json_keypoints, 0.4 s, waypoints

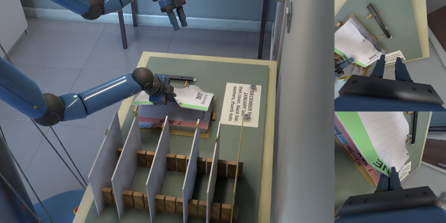R 563 160 141, 37 49 -79, 15 81 57, 8. L 595 482 245, 30 -35 -88, 76 65 0, 30. Base. Camera 650 -1073 1214, -6 73 -68, 100 3 -6
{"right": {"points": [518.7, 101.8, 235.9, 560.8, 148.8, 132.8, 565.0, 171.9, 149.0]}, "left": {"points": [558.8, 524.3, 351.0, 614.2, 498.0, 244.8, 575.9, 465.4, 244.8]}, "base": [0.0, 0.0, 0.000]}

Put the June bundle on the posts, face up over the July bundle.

{"right": {"points": [521.2, 112.4, 197.2, 562.0, 152.2, 91.1, 565.1, 169.4, 100.6]}, "left": {"points": [559.2, 524.4, 350.6, 614.6, 498.1, 244.4, 576.3, 465.5, 244.5]}}
